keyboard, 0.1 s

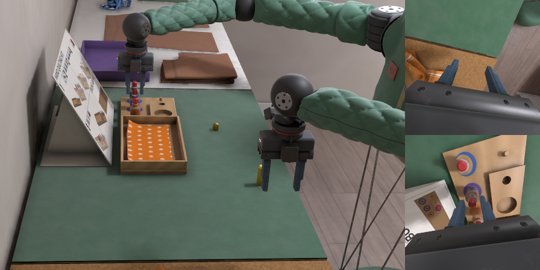R -169 809 2018, 0 100 0, 99 0 10, 32. L 211 709 1270, 0 100 0, 99 0 11, 59. Camera 891, 3 43 90, 100 -6 0

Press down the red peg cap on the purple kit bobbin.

R> x1
